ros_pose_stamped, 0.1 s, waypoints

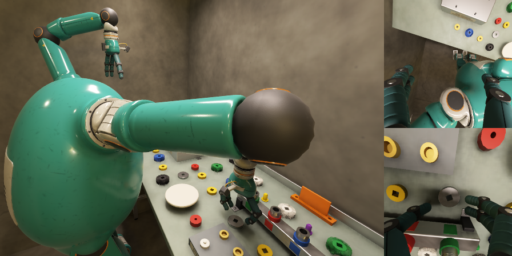R 295 -402 40, 0 0 -100, 7 100 0, 60, tips 0 -39 137, 12 38 138, -12 38 138. L 189 266 427, 0 0 -100, 0 -100 0, 126, tips 0 75 145, 12 -74 147, -12 -74 147. Base. Camera -141 -648 489, 64 70 -33, 75 -66 3
right_pose: {position: {x: 0.2947, y: -0.4023, z: 0.0401}, orientation: {x: 0.036, y: 0.999, z: -0.001, w: 0.002}}
right_gripper: {position: 0.0600}
right_thumb: {thumb_x: 0.0000, thumb_y: -0.0390, thumb_z: 0.1374}
right_index: {index_x: 0.0115, index_y: 0.0381, index_z: 0.1382}
right_middle: {middle_x: -0.0115, middle_y: 0.0381, middle_z: 0.1382}
left_pose: {position: {x: 0.1894, y: 0.2658, z: 0.4270}, orientation: {x: 1.000, y: 0.000, z: 0.000, w: 0.002}}
left_gripper: {position: 0.1261}
left_thumb: {thumb_x: 0.0000, thumb_y: 0.0751, thumb_z: 0.1454}
left_index: {index_x: 0.0115, index_y: -0.0740, index_z: 0.1466}
left_middle: {middle_x: -0.0115, middle_y: -0.0740, middle_z: 0.1465}
base: {forward: 0.0000, left: 0.0000, turn_left: 0.000}

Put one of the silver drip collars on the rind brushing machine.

right_pose: {position: {x: 0.2939, y: -0.4011, z: 0.0322}, orientation: {x: 0.037, y: 0.999, z: -0.001, w: 0.002}}
right_gripper: {position: 0.0595}
right_thumb: {thumb_x: 0.0000, thumb_y: -0.0389, thumb_z: 0.1373}
right_index: {index_x: 0.0115, index_y: 0.0371, index_z: 0.1372}
right_middle: {middle_x: -0.0115, middle_y: 0.0371, middle_z: 0.1372}
left_pose: {position: {x: 0.1896, y: 0.2662, z: 0.4275}, orientation: {x: 1.000, y: 0.000, z: 0.000, w: 0.000}}
base: {forward: -0.0007, left: -0.0004, turn_left: 0.000}
